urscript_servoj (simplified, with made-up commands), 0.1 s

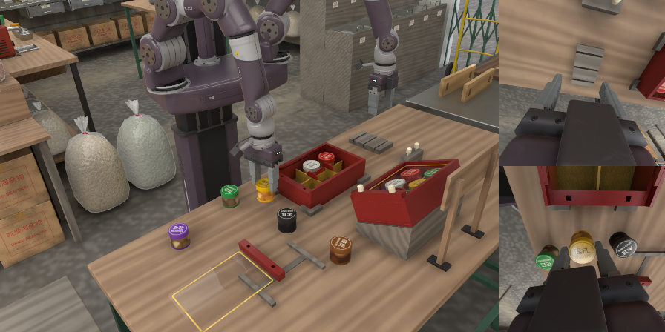R joints -19 35 34 98 1 13 -91, 392 -74 89, 1 0 -100, 94 33 1, 50. L joints 45 29 29 101 1 21 -38, 317 446 143, 1 0 -100, 14 -99 0, 74. Torso joints 841. Base. Camera 1206 -576 731, -74 42 -52, 52 85 -7
right: servoj([-0.3284, 0.6148, 0.5869, 1.7104, 0.0119, 0.2211, -1.5893])
right: rq_move(120)
left: servoj([0.7920, 0.5126, 0.5012, 1.7614, 0.0179, 0.3628, -0.6661])
left: rq_move(54)
set_torso([0.841])
set_base([0.000, 0.000, 0.0000])

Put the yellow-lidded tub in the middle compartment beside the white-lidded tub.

right: servoj([-0.3599, 0.5275, 0.5406, 1.7464, 0.0077, 0.3256, -1.4482])
right: rq_move(128)
left: servoj([0.7919, 0.5139, 0.5007, 1.7598, 0.0179, 0.3636, -0.6660])
set_base([0.000, 0.000, 0.0004])
